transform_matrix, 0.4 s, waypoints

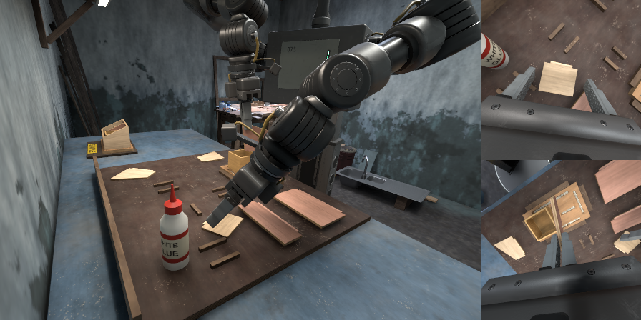R 492 14 176, -13 7 -99, 54 84 -1, 5. L 693 126 55, 12 -56 -82, -98 -21 0, 86. Base. Camera 990 380 292, -75 -57 -33, -62 78 5
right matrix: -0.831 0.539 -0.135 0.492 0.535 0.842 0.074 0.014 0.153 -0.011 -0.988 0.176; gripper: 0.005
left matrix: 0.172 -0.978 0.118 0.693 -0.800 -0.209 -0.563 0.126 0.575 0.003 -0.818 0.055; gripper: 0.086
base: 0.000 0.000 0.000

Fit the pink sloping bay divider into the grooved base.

right matrix: -0.945 0.327 -0.019 0.488 0.327 0.945 0.008 0.019 0.020 0.001 -1.000 0.161; gripper: 0.000
